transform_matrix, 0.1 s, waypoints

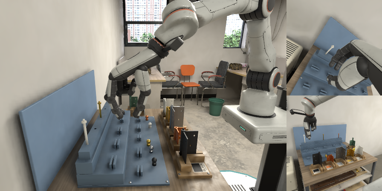R 703 320 164, 2 -3 -100, 99 -11 3, 27, tips 21 43 176, 34 90 178, 9 91 178, -14 57 94, -30 55 85. Base. Camera 675 801 359, -3 -96 -29, -100 4 0
matrix: 0.111 0.993 0.025 0.703 0.993 -0.110 -0.030 0.320 -0.027 0.028 -0.999 0.164; gripper: 0.027; thumb: 0.021 0.043 0.176; index: 0.034 0.090 0.178; middle: 0.009 0.091 0.178; ring: -0.014 0.057 0.094; little: -0.030 0.055 0.085
base: 0.000 0.000 0.000

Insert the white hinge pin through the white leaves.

matrix: -0.182 0.983 0.027 0.792 0.983 0.182 -0.013 0.334 -0.018 0.024 -1.000 0.180; gripper: 0.026; thumb: 0.021 0.042 0.176; ring: -0.014 0.057 0.093; little: -0.030 0.055 0.084
